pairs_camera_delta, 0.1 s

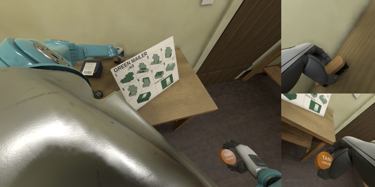R 363 261 462, 0 51 86, 18 -85 50, 50, tips 15 14 124, 21 80 126, 4 78 125. L -150 -269 875, 2 37 93, -15 92 -36, 45, tips 15 -17 125, 22 -77 125, 4 -78 125. Base. Head 45 60. Camera 658, 0 -51 -86

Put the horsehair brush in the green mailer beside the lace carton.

R: position x=+0 y=+0 z=+0 grip=-15 thumb thumb_x=+1 thumb_y=+14 thumb_z=-2 index index_x=-1 index_y=-9 index_z=-2 middle middle_x=+0 middle_y=-5 middle_z=-1 | L: position x=+0 y=+0 z=+0 grip=-8 thumb thumb_x=+0 thumb_y=-3 thumb_z=+0 index index_x=+0 index_y=+5 index_z=+0 middle middle_x=+0 middle_y=+5 middle_z=+0 | base forward=+0 left=+0 turn_left=+0.0
